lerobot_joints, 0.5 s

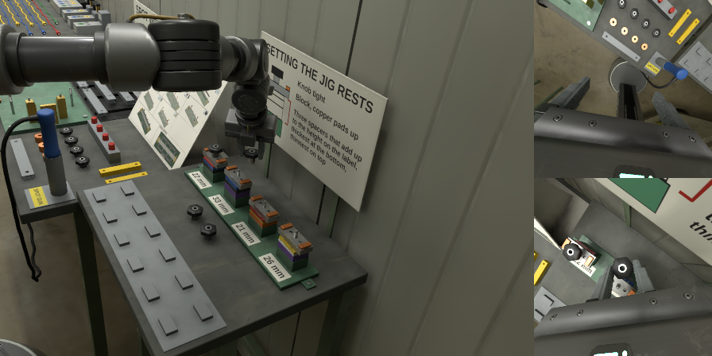R joints 100 50 -118 78 -47 9 94, 655 -424 135, 36 19 -91, 48 -88 0, 35. L joints 127 28 -88 136 -78 36 -157, 352 159 349, 0 0 -100, 0 -100 0, 110. Torso joints 785. Base. Camera -126 -1008 683, 70 48 -53, 61 -79 10
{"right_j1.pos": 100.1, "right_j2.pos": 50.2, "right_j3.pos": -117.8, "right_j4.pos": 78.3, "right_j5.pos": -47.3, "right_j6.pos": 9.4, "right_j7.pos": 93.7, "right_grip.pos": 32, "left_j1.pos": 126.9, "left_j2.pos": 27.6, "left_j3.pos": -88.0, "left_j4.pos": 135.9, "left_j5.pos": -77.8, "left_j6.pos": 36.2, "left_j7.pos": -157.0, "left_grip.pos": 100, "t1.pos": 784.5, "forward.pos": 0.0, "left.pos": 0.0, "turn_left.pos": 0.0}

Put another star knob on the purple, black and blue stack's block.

{"right_j1.pos": 103.8, "right_j2.pos": 49.9, "right_j3.pos": -126.3, "right_j4.pos": 72.9, "right_j5.pos": -47.9, "right_j6.pos": 31.9, "right_j7.pos": 52.1, "right_grip.pos": 21, "left_j1.pos": 127.1, "left_j2.pos": 27.6, "left_j3.pos": -87.9, "left_j4.pos": 135.9, "left_j5.pos": -77.9, "left_j6.pos": 36.5, "left_j7.pos": -157.1, "left_grip.pos": 100, "t1.pos": 783.4, "forward.pos": 0.0, "left.pos": 0.0, "turn_left.pos": 0.0}
